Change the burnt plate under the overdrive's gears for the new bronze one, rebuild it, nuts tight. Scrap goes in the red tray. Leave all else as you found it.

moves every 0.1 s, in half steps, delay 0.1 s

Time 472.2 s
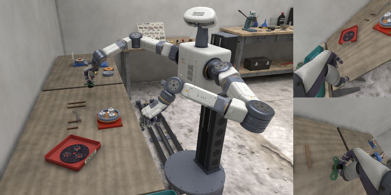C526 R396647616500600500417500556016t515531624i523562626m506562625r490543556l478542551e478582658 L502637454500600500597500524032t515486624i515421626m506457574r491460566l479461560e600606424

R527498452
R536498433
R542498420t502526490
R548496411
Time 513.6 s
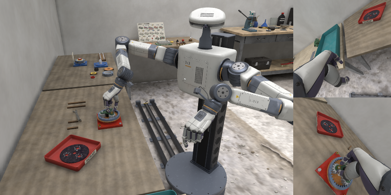C526 R448655527500600501418501442008t515530625i515563626m506543574r490540566l479539559e458583620 L544637427500600500584500554032t515486624i515421626m506457574r491460566l479461560e646607431

R496506499498422498500e514518537
R496504499498444500500
R498502500498468500500
R498500500
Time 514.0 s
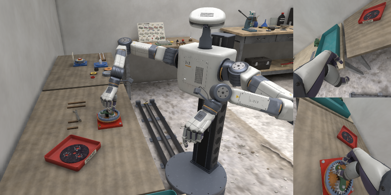C526 R447656527500600500460501409008t515530625i515563626m506543574r490540566l479539559e461586629 L544637427500600500584500554032t515486624i515421626m506457574r491460566l479461560e646606431

hold
hold
Rt500505500i500495500
Rt500507500i501494500
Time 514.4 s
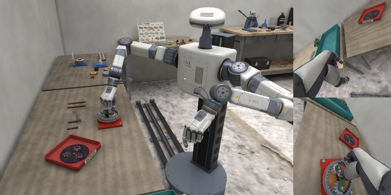C526 R447656526500600500464500407008t515530625i515563626m506543574r490540566l479539559e461587629 L544637427500600500584500554032t515486624i515421626m506457574r491460566l479461560e646606431

Ri501494500
Rt500505498i501494498r500500499
Rt501508497i501491497m500500497r500500497l500500498
R500502500l501500497
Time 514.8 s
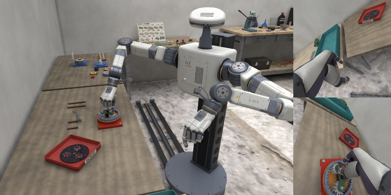C526 R447656526500600500464500407000t515538624i517555625m506543574r490540566l479539559e461587629 L544637427500600500584500554032t515486624i515421626m506457574r491460566l479461560e646606431

R500504500t501506498i501494498m500500497r500500497
R500508500t500504499i501496499m500500497r500500497l501501497
R502512502500502500500t500505499i501495498m500500497r500500497
R502514502502518498500t500506498i501494498m500500497r500500497l500500498
R502514502502542498500t500505498i500495498m500500497r500501497l500500498
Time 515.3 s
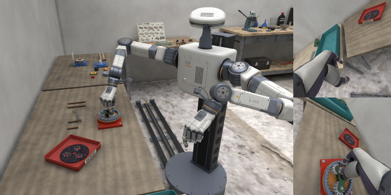C526 R447656526500600499464499407000t515540623i517552624m507543569r490540561l479540555e461587629 L544637427500600500584500554032t515486624i515421626m506457574r491460566l479461560e646606431

R500516502502568498500t501504499i501496499m500500497l500500498
R500514502502588498500t501504499r500501498l500501498
R500514502502604498500i500497499m500501498r500501499
R500514502502614500500t501503499i500498499m500501499l500501500
